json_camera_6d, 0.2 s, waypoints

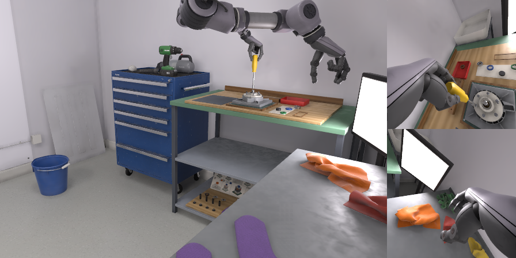R 433 -162 997, -1 96 29, 100 2 -3, 57, tips 15 11 124, 24 83 126, 5 83 125, -11 40 66, -27 37 60. L 369 -418 1824, 1 97 26, -99 5 -15, 21, tips 15 -25 124, 22 -61 125, 5 -61 125, -12 -43 55, -28 -40 51. Base. Camera 1243, 1 -96 -29
{"right": {"position": [0.433, -0.162, 0.997], "rotation": [0.036, -0.286, 0.958, 0.999, 0.023, -0.030], "gripper": 0.057, "thumb": [0.015, 0.011, 0.124], "index": [0.024, 0.083, 0.126], "middle": [0.005, 0.083, 0.125], "ring": [-0.011, 0.040, 0.066], "little": [-0.027, 0.037, 0.060]}, "left": {"position": [0.369, -0.418, 1.824], "rotation": [0.155, 0.254, -0.955, -0.988, 0.047, -0.147], "gripper": 0.021, "thumb": [0.015, -0.025, 0.124], "index": [0.022, -0.061, 0.125], "middle": [0.005, -0.061, 0.125], "ring": [-0.012, -0.043, 0.055], "little": [-0.028, -0.040, 0.051]}, "base": [0.000, 0.000, 0.000]}

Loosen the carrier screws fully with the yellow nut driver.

{"right": {"position": [0.433, -0.162, 0.997], "rotation": [0.035, -0.286, 0.958, 0.999, 0.023, -0.030], "gripper": 0.057, "thumb": [0.015, 0.011, 0.124], "index": [0.024, 0.083, 0.126], "middle": [0.005, 0.083, 0.125], "ring": [-0.011, 0.040, 0.066], "little": [-0.027, 0.037, 0.060]}, "left": {"position": [0.369, -0.417, 1.825], "rotation": [-0.097, 0.250, -0.963, -0.995, -0.033, 0.092], "gripper": 0.006, "thumb": [0.021, -0.063, 0.109], "index": [0.021, -0.043, 0.118], "middle": [0.005, -0.039, 0.111], "ring": [-0.012, -0.043, 0.055], "little": [-0.027, -0.040, 0.051]}, "base": [0.000, 0.000, 0.000]}
